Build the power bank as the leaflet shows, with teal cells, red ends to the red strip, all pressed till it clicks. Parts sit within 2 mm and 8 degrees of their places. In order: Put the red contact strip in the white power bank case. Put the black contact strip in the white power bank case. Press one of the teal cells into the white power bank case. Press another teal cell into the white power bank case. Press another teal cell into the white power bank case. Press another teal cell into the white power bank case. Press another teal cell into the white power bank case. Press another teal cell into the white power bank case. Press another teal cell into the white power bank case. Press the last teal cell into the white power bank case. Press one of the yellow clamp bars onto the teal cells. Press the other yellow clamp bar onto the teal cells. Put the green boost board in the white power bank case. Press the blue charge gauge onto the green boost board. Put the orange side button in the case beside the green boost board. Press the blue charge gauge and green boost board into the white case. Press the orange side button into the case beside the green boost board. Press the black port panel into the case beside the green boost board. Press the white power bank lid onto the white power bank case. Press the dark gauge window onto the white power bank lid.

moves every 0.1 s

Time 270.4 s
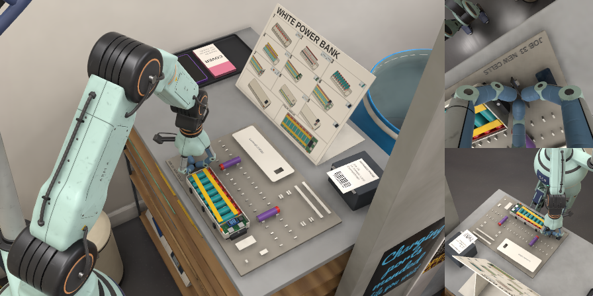C548 R475760465500600500549500587007t500489632i510506633m490506633e454630414

Rt500504500i496497500m504498500
Rt500504500i499500500m505498500
Rt500500501i500500499m505498500
Rt500501498i496498497m502499497
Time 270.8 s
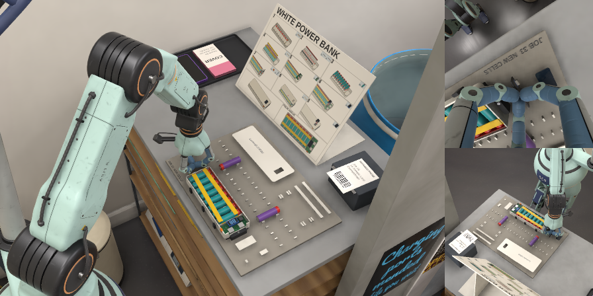C548 R475760465500600500549500587002t500492633i509505633m493504634e454630414

Rt500503497i493496495m505498495
Rm504498495
hold
R500499500
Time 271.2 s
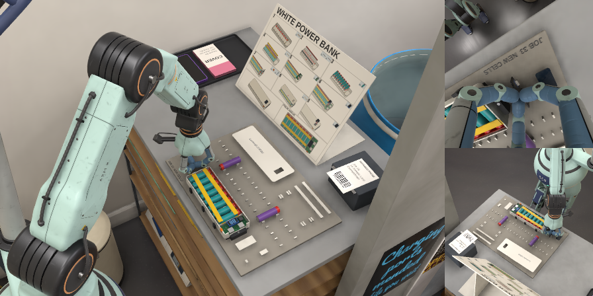C548 R475760465500600500549500587001t500491632i508505633m493503632e454630414

R500496500
R500488500
R500477500m505498497
R503473492500500499500
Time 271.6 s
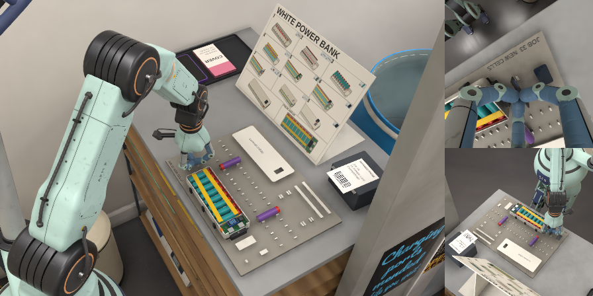C548 R475754465500600500549500587001t500492632i508505633m493503632e453627411

R511476479
R518484467500500499500t500504497i493496495m505498496
R523493459501500498500
R524498456501500498500m506498496
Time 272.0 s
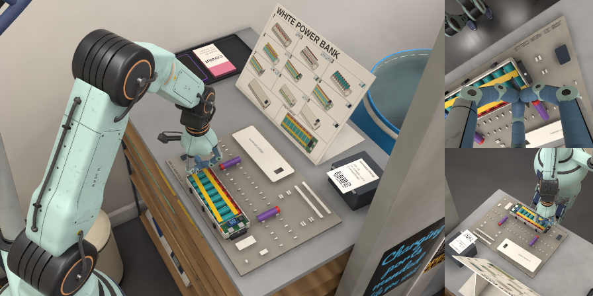C548 R482747452502600502549498587001t500492632i509505633m493503632e453620400

R524500454501500498500i492496495
R525500454500500498500m506497495
R524500455500500497500i492495494
R524500455500500497500
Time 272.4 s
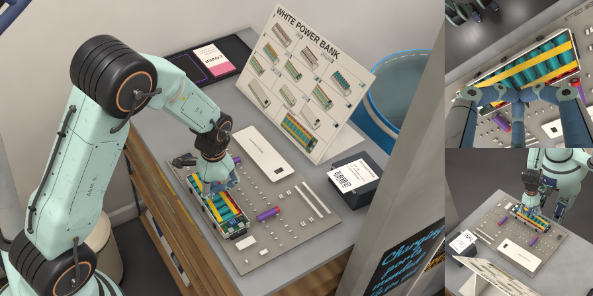C548 R493747433505600503549495587001t500492632i508505633m493502632e455616390

R524500455500500498500
R525500455501500498500
R524500457501500497500
R520504463
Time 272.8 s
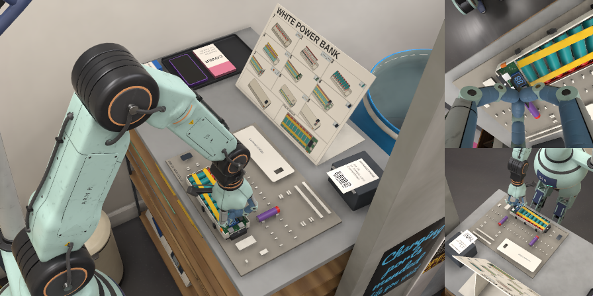C548 R504747413508600506549491587001t500492632i509505633m493502631e457614382

R512511477
R506513489
hold
hold
